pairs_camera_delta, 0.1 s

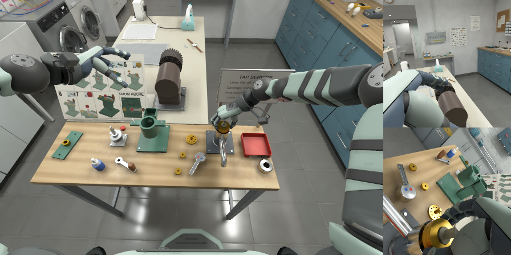R 124 -6 652, -1 59 81, -100 -2 0, 43, tips 14 11 105, 21 65 105, 6 67 106, -8 36 47. L -181 -158 455, 73 19 65, 10 92 -39, 81, tips 13 11 103, 20 -89 104, 5 -89 105, -8 -34 55. Base. Head 0 53. Camera 644, 0 -60 -80

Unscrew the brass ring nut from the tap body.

R: position x=-1 y=-2 z=+1 rotation rx=-0.6 ry=+13.2 rz=+17.6 grip=+1 thumb thumb_x=+0 thumb_y=+0 thumb_z=+0 index index_x=+0 index_y=+1 index_z=+0 middle middle_x=+0 middle_y=+1 middle_z=+0 ring ring_x=+0 ring_y=-1 ring_z=+0 | L: position x=+0 y=+0 z=+0 rotation rx=+0.1 ry=+0.0 rz=+0.0 thumb thumb_x=+0 thumb_y=+0 thumb_z=+0 index index_x=+0 index_y=+0 index_z=+0 middle middle_x=+0 middle_y=+0 middle_z=+0 ring ring_x=+0 ring_y=+0 ring_z=+0 | base forward=+0 left=+0 turn_left=+0.0
